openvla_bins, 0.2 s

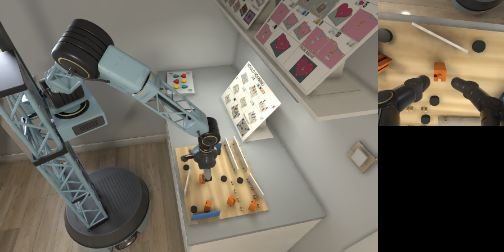R 64 206 1013, -2 67 74, -22 -73 65, 36, tips 0 -31 176, 30 119 162, 0 28 178, -30 125 156. Camera 966, 1 -70 -71

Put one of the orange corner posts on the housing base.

129 134 133 128 128 128 60 128 128 128 128 128 128 128 128 128 128 128 128
